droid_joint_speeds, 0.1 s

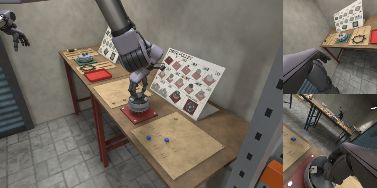R joints -2 24 88 55 -108 -124, 283 -361 116, 0 1 -100, -60 80 1, 26, tips 15 26 124, 22 67 125, 5 67 125, -11 40 64, -27 38 58. L joints 21 21 80 23 -65 -4, 593 425 260, 0 0 -100, -100 0 0, 96, tips 15 12 123, 26 -105 124, 5 -106 125, -16 -106 122, -40 -102 103. Torso joints 742. Base. Camera -541 -424 594, 86 5 -50, 6 -100 0

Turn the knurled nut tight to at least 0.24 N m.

[-0.45, 0.46, 0.32, 0.88, 1.09, 1.42, 0.89, 0.000, 0.000, 0.000, 0.000, -0.013, -0.002, 0.000, -0.012, -0.007, 0.000, 0.001, -0.013, 0.000, 0.000, 0.000, 0.00, -0.01, 0.00, 0.00, 0.00, 0.00, 0.00, 0.000, 0.000, 0.000, 0.000, 0.000, 0.000, 0.000, 0.000, 0.000, 0.000, 0.000, 0.000, 0.000, 0.000, 0.000, 0.000, 0.000, 0.000, 0.00]
